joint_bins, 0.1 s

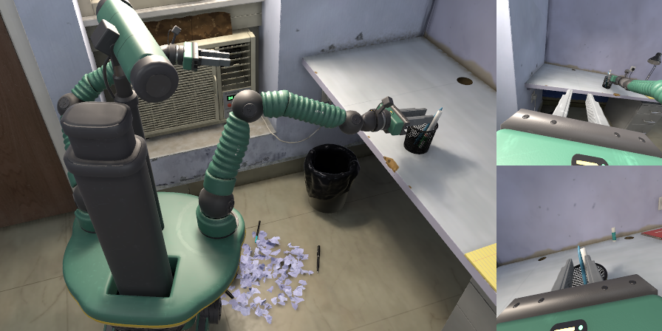R joints 28 24 -54 95 -33 -20 50, 296 -839 795, 33 -94 -11, -94 -34 0, 27. L joints 30 62 116 87 -43 36 -16, 475 -198 876, 17 -97 -18, -99 -17 0, 32. Torso joints 122. Camera -863 -374 1628, 73 6 -68, 7 -100 -1

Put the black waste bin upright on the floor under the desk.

115 118 120 136 131 132 118 63 128 128 128 128 128 128 128 75 128
